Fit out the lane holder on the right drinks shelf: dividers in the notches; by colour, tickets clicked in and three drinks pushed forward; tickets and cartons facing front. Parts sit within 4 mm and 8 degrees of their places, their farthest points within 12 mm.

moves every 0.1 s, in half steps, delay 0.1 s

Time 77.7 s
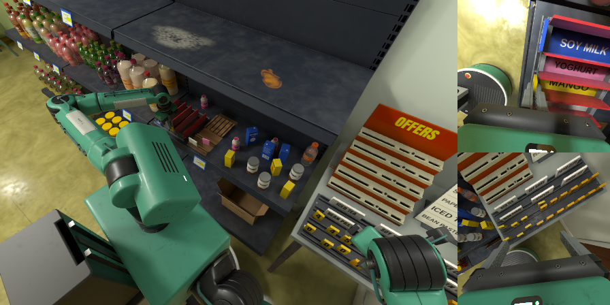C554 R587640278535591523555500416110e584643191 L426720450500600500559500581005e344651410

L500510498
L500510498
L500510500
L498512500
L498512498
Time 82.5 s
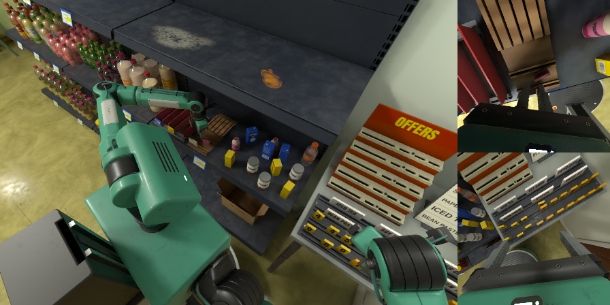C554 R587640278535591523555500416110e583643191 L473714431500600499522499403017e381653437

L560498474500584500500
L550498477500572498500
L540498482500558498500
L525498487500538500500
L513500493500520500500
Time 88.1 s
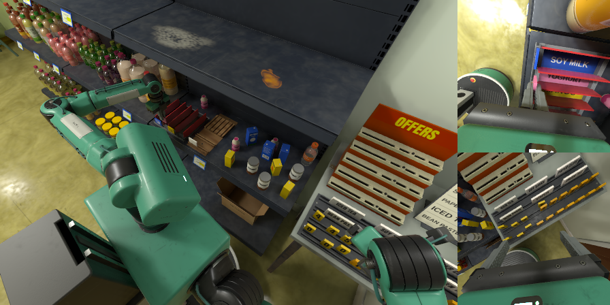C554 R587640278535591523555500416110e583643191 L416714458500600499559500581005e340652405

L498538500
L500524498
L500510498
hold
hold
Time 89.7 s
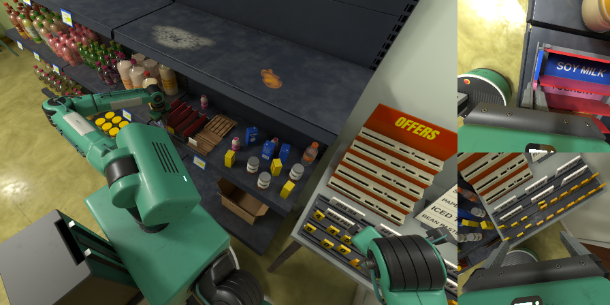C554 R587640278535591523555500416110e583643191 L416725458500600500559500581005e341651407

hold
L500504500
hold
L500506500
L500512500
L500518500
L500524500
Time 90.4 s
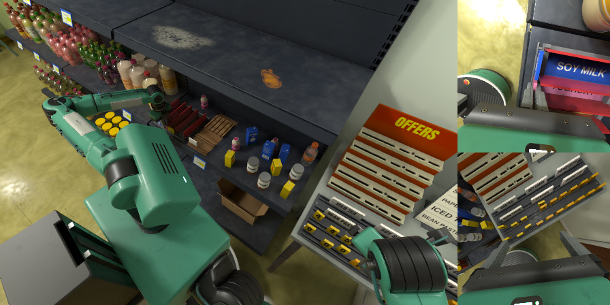C554 R587640278535591523555500416110e583643191 L416725458500600500559500581005e341651407

L500528500
L500530500
hold
hold
hold
Re500498500 L498516500e500508500
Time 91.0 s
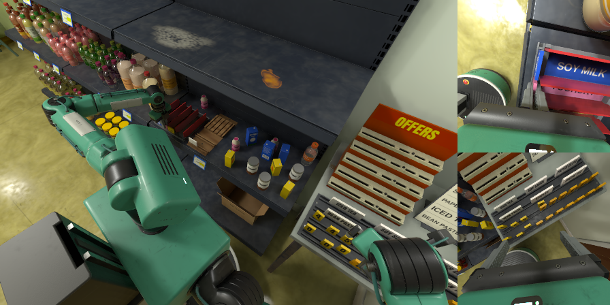C554 R587640278535591523555500416110e583643191 L416725458500600500559500581005e341651407

L498506500
L500500500
L500496500
hold
L500494500
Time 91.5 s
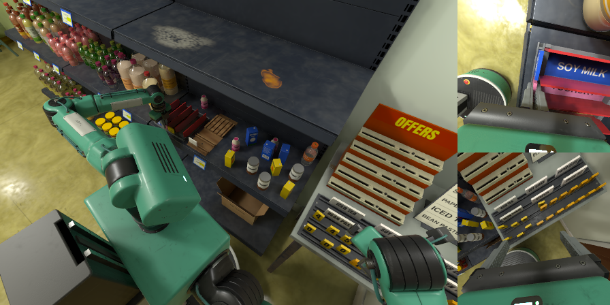C554 R587640278535591523555500416110e583643191 L416725458500600499559501581005e341652407

hold
hold
L500494500500500500510
L500494500500500500509
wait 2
L500494498
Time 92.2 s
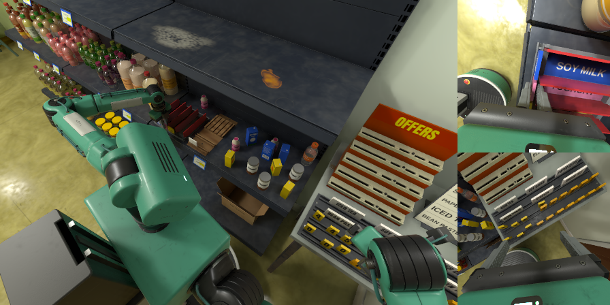C554 R587640278535591523555500416110e583643191 L416725458500600499559501581014e341652407

L500484498
L500470498
L500454498
L502452496500504500503
L507468493500514500500
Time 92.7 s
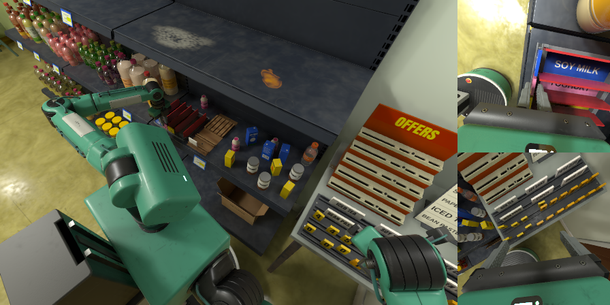C554 R587640278535591523555500416110e583643191 L416717458500600499559500581014e340652406

L517484488500530500500
L526494479500548500500
L535498472500564500500
L545498467500578500500
L549498465500584500500
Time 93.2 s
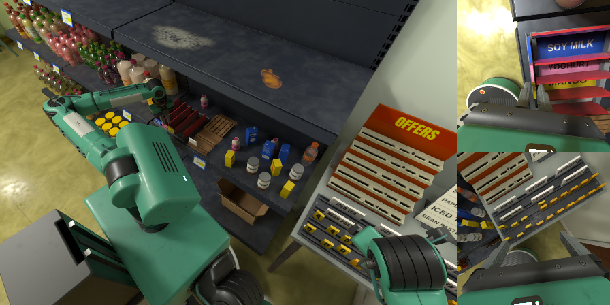C554 R587640278535591523555500416110e583643191 L424714452500600499591500542017e343652409

L549500465500586500500
L549500465500586498500
L549498465500586498500
L549498465500586500500
L548498463500588500500
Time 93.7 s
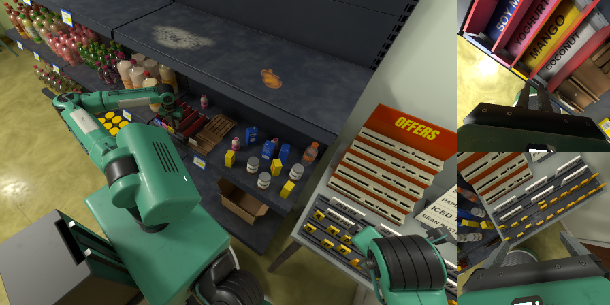C554 R587640278535591523555500416110e583643191 L438715443500600499593500463017e350652416

L549498465500588500500
L549498465500586500500
Re498500500 L549498465500586500500e540498532
L548498463500588500500e542496532
L549498465500588500500e546498533
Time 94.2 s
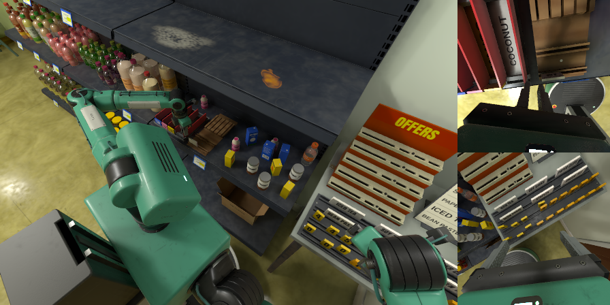C554 R587640278535591523555500416110e583643191 L451714434500600500537500407017e360652424

L548500463500586500500e548500533
L549498465500584498500e550498531
L549498467500584498500
L543498469500578500500
L533500474500564500500
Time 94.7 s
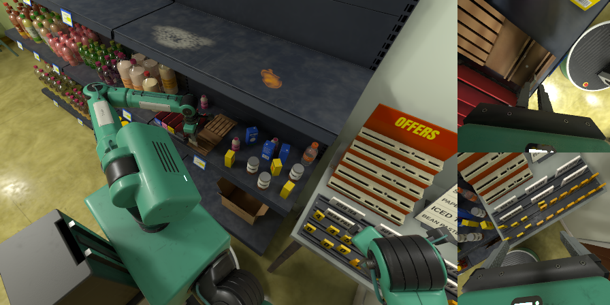C554 R587640278535591523555500416110e583643191 L463715425500600499466499406017e373652433

L524498479500546500500
L515498486500526500500
L505498493500512500500
hold
hold
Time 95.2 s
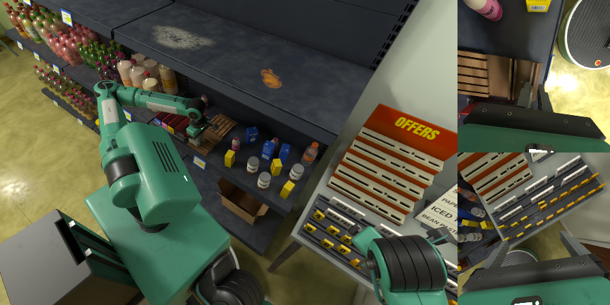C554 R587640278535591523555500416110e583643191 L468714422499600499439499420017e377653435

hold
L500500500
L494500503
L487498509
L472498519500498500500
L455498533
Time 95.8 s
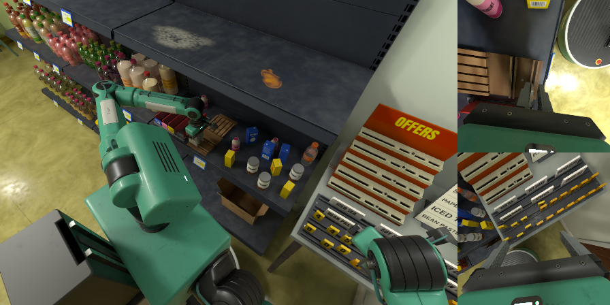C554 R587640278535591523555500416110e583643191 L465714424500600499440499420017e374653433

L451502535500496498500
L463508526
L478524516
L491542507
L498546500
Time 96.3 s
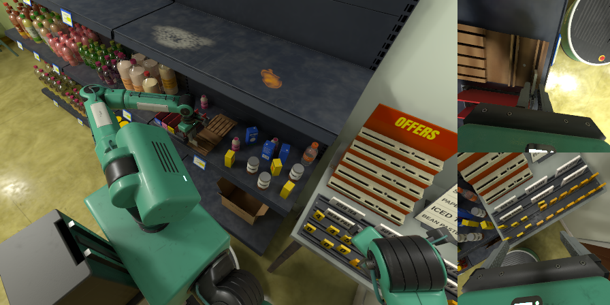C554 R587640278535591523555500416110e583643191 L457721430500600499441499419017e365654428

L500536498
L498520498500500500500
L498506498
hold
L500498500500500500483
hold
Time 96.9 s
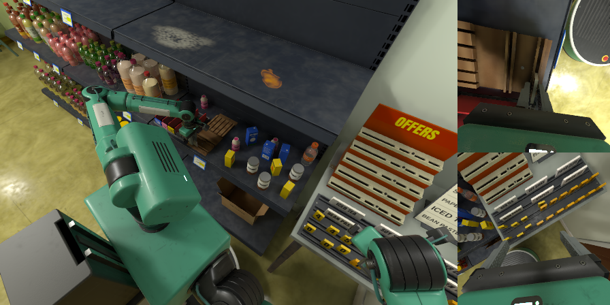C554 R587640278535591523555500416110e583643191 L457725430500600499441499419017e366655429

hold
hold
hold
hold
L500488498
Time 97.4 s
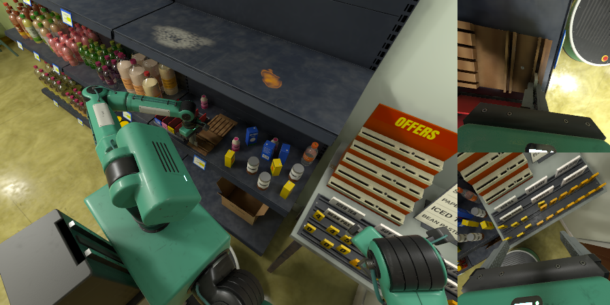C554 R587640278535591523555500416110e583643191 L457725430500600499441499419005e366655429

L500476498
L498454500500498500500
L498434500500496500500
L494432501500486500500
L492442503500472500500
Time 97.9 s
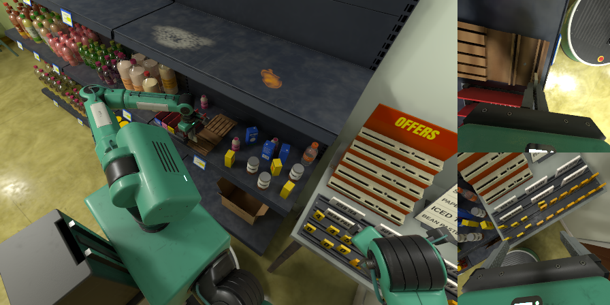C554 R587640278535591523555500416110e583643191 L457711431500600499448499415005e365653428

L488464505500452500500
L485484508500436500500
L481494510500422500500
L479498512500416500500
L479500512500414500500
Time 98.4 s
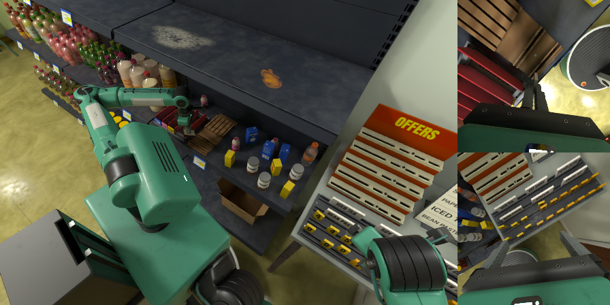C554 R587640278535591523555500416110e583643191 L453708433500600499504499400005e361652425

L479498510500414500500
L479498510500414500500
L479500510500414500500
L479500512500414500500
L479498512500412500500
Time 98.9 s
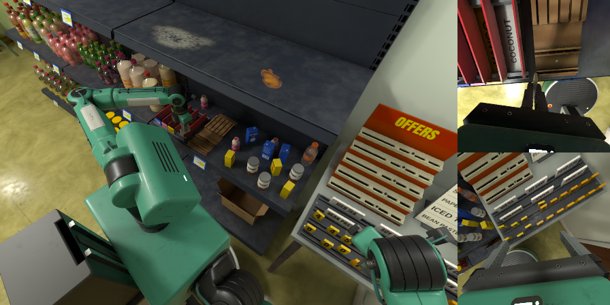C554 R587640278535591523555500416110e583643191 L447708436500600499575499434005e356652422

L479498510500412500500
L479498510500414500500
L479498510500414500500
L479498510500414500500
L479498510500414500500
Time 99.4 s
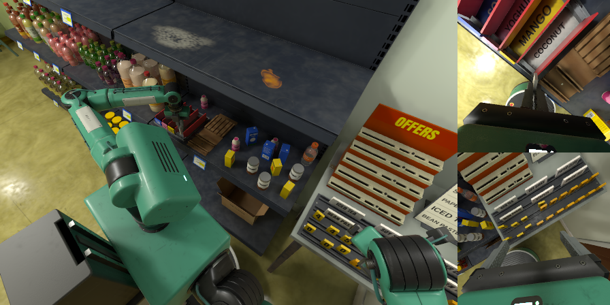C554 R587640278535591523555500416110e583643191 L442708439500600500600500509005e352652418

L481500510500414500500
L481500510500416500500
L481500510500422500500
L485508508500438500500
L488520505500456500500e496506496
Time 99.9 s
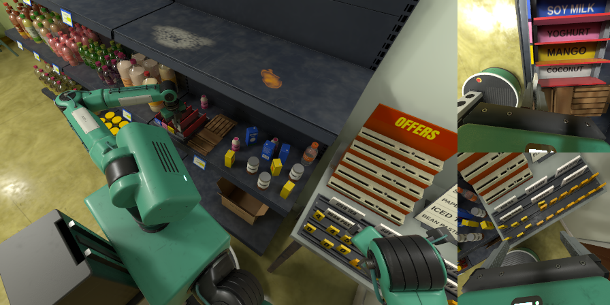C554 R587640278535591523555500416110e583643191 L437709442500600499566501575005e349651416

L494536503500474500500e498508498
L498546500500488500500
L498540500500496500500
L498526498
L500510498
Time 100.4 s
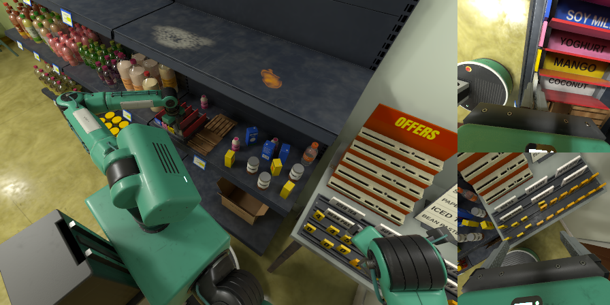C554 R587640278535591523555500416110e583643191 L436719443500600499559501581005e349652416

hold
hold
hold
L498504498
L498510498
L500512500
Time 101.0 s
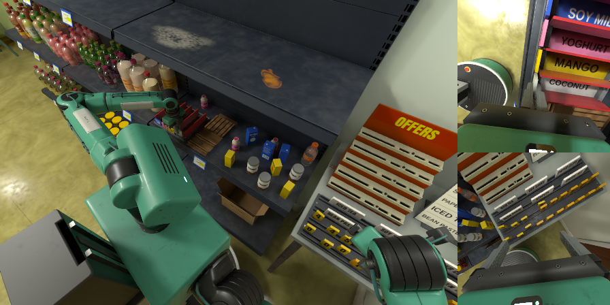C554 R587640278535591523555500416110e583643191 L436720443500600499559501581005e349653416

L500512500
L498512498
L498510498
L500510498502498500500
L500512500
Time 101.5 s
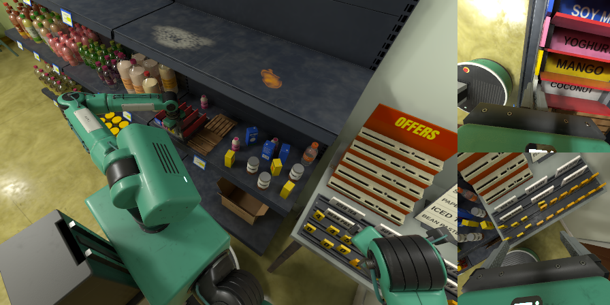C554 R587640278535591523555500416110e583643191 L436724443500600500558500581005e350653416

L500512500
L500510500
hold
hold
L498506498
hold
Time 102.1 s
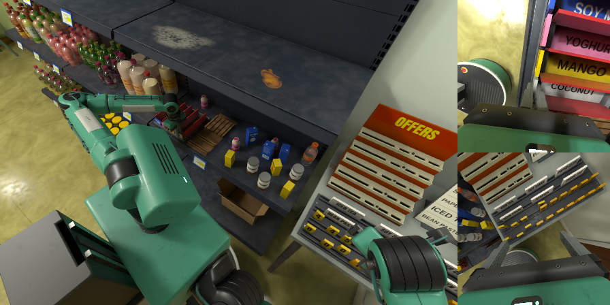C554 R587640278535591523555500416110e583643191 L436725443500600500558500581005e350653416

hold
L500510500
L500518500
L500522500
L498528500
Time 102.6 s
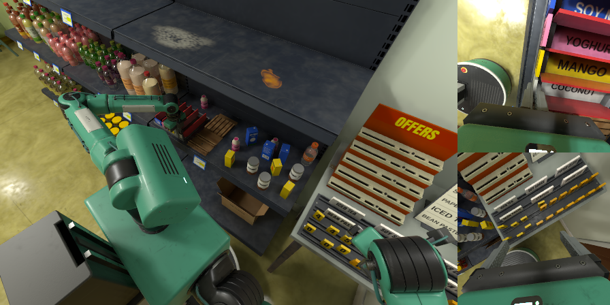C554 R587640278535591523555500416110e583643191 L436725443500600500558500581005e350653416

hold
hold
hold
L498516500
L498508500
L500502500
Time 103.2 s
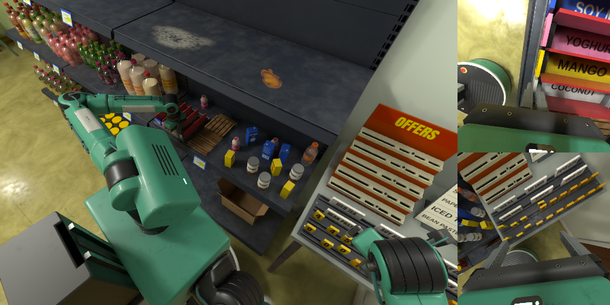C554 R587640278535591523555500416110e583643191 L436726443500600500558500581005e350653416

L500496500
hold
hold
hold
L500496500500500500510
L500496500500500500509
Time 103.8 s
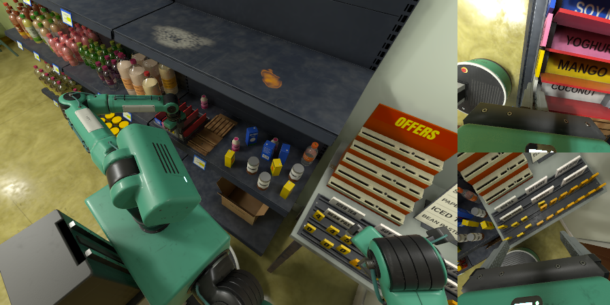C554 R587640278535591523555500416110e583643191 L436726443500600500558501581005e350653416

hold
L498498498
L498496498
L498490498
L500480498
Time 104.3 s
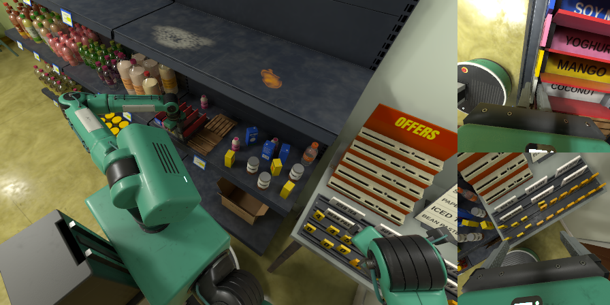C554 R587640278535591523555500416110e583643191 L436724443500600500558501581014e350653416

L500460498
L500440500500502500500
L503428508500506500500
L508426517500512500500
L518438536500522500500
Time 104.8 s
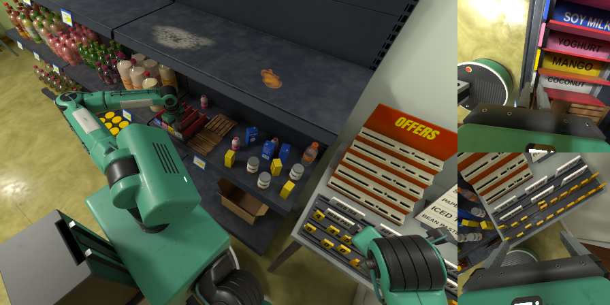C554 R587640278535591523555500416110e583643191 L437711444500600500561500579014e350652416

L528456557500534500538
L538476578500548500500
L546490594500558500500
L551498601500562500500e574510552
L551500603502564500500e580506550
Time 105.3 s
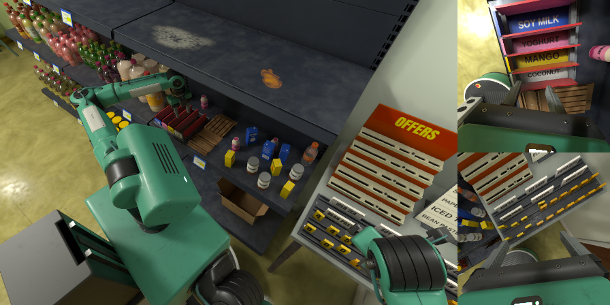C554 R587640278535591523555500416110e583643191 L448703467500600499590501543052e365655428

L553498605502566500500e585506547
L551500605502566500500e591506545
L551500603502564500500
L546500596502560500500
L539498580502550500500
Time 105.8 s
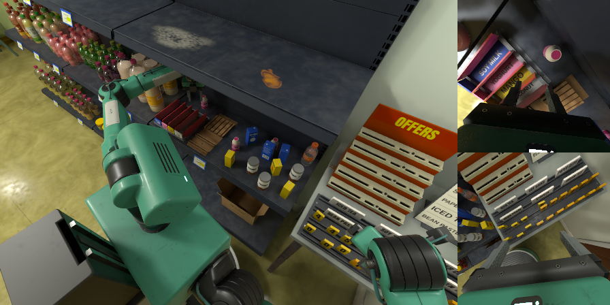C554 R587640278535591523555500416110e583643191 L462703495500600498599500485052e389656439

L531498563502538500500
L518498540504524500500
L508500521504514500500
L501500508
L500498502
